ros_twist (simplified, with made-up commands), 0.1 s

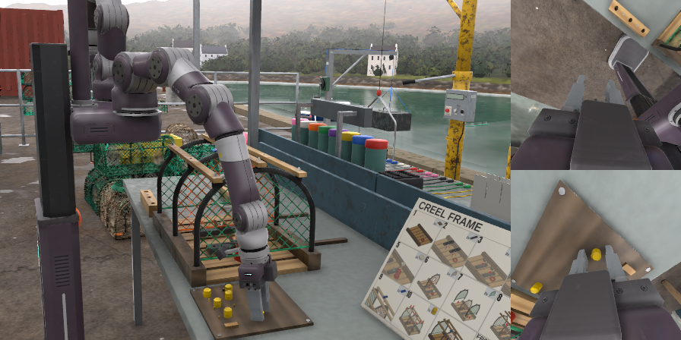R 235 -618 29, 10 -8 -99, -70 -72 -1, 36. L 36 468 470, 0 1 -100, 25 -97 -1, 40. Base. Camera -241 -1592 591, 41 88 -21, 91 -42 2

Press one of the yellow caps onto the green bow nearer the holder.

right_twist: {linear: {x: -0.001, y: 0.000, z: 0.000}, angular: {x: -0.01, y: -0.05, z: 0.01}}
right_gripper: {position: 0.000}
left_twist: {linear: {x: 0.000, y: 0.000, z: 0.000}, angular: {x: 0.00, y: 0.00, z: 0.00}}
left_gripper: {position: 0.040}
cmd_vel: {linear: {x: 0.000, y: 0.000}, angular: {z: 0.00}}
